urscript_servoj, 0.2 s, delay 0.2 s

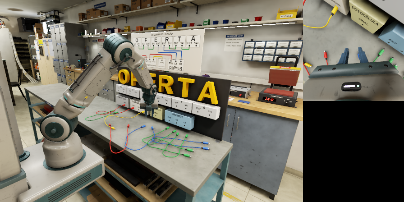R joints 42 36 44 110 -15 25 -32, 607 -6 952, 34 26 -90, 61 -80 0, 30. Torso joints 519. Base. Camera -177 -680 1363, 73 61 -29, 65 -76 2
servoj([0.7306, 0.6211, 0.7762, 1.9159, -0.2645, 0.4322, -0.5557])
rq_move(186)
set_torso([0.519])
set_base([0.000, 0.000, 0.0000])

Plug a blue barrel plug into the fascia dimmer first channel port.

servoj([0.9215, 0.7537, 0.8884, 1.9135, -0.3528, 0.4952, -0.7801])
set_base([0.000, 0.000, -0.0003])
